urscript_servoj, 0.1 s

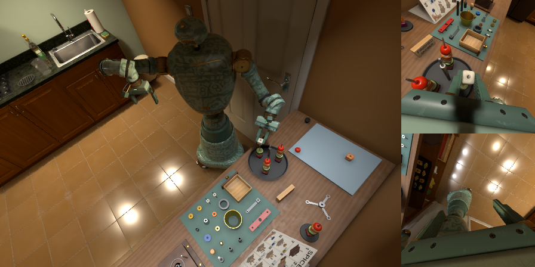R joints 135 53 -96 112 -106 133 -166, 365 -240 1280, 0 0 -100, 0 -100 0, 110. L joints 7 25 26 130 94 -119 22, 427 350 1037, 63 -30 -71, -43 -90 0, 26. Torso joints 385. Base. Camera 1042 301 1980, -55 -24 -80, -16 97 -19
servoj([2.3546, 0.9172, -1.6708, 1.9484, -1.8468, 2.3152, -2.9050]) # right
rq_move(0) # right
servoj([0.1164, 0.4360, 0.4557, 2.2629, 1.6329, -2.0829, 0.3791]) # left
rq_move(194) # left
set_torso([0.385])
set_base([0.000, 0.000, 0.0000])

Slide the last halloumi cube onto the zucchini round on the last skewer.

servoj([2.3532, 0.9170, -1.6708, 1.9485, -1.8469, 2.3141, -2.9042]) # right
servoj([0.0714, 0.2994, 0.4797, 2.2023, 1.4988, -2.0124, 0.1729]) # left
rq_move(200) # left
set_base([0.000, 0.000, 0.0002])
